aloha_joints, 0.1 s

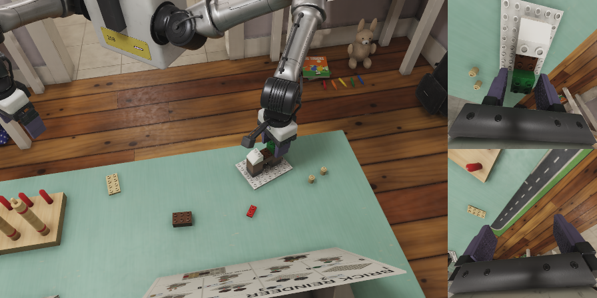R joints 104 -2 -83 65 -80 102 -111, 542 94 195, 0 0 -100, 0 -100 0, 94. L joints 41 126 -60 114 111 -69 -36, 220 626 82, -1 0 -100, -46 -89 1, 46. Torso joints 83. Base. Camera 775 846 805, -51 -36 -78, -52 85 -5
[0.713, 2.203, -1.041, 1.991, 1.934, -1.209, -0.629, 0.49, 1.818, -0.031, -1.447, 1.143, -1.390, 1.776, -1.933, 1.00, 0.083, 0.000, 0.000, 0.000]

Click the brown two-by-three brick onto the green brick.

[0.709, 2.211, -0.977, 1.979, 1.962, -1.264, -0.633, 0.49, 1.818, -0.032, -1.447, 1.142, -1.390, 1.776, -1.934, 1.00, 0.083, 0.000, 0.000, 0.000]
